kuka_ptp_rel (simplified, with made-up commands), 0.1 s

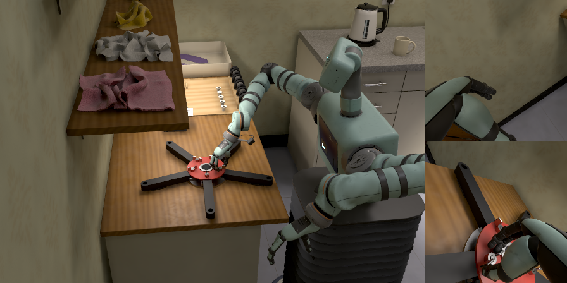R joints 51 85 -63 129 58 -52 66, 433 -250 60, -1 0 -100, 92 40 -1, 24, tips 8 20 104, 20 56 106, 6 59 106. L joints 63 142 -57 125 -82 51 -172, 360 469 311, 0 0 -100, -98 -18 0, 81, tips 13 10 103, 18 -89 104, 3 -90 105. Torso joints 214. Base. Camera 630 1224 1123, -9 -84 -54, -99 11 0

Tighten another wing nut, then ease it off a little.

R: PTP_REL {A1 -0.33, A2 -1.74, A3 0.68, A4 0.92, A5 -0.51, A6 -6.96, A7 8.95}
R: GRIP(9.3)
R: SET_thumb({thumb_x 1.0, thumb_y 0.2, thumb_z 0.0})
R: SET_middle({middle_x -1.0, middle_y -0.8, middle_z 0.0})
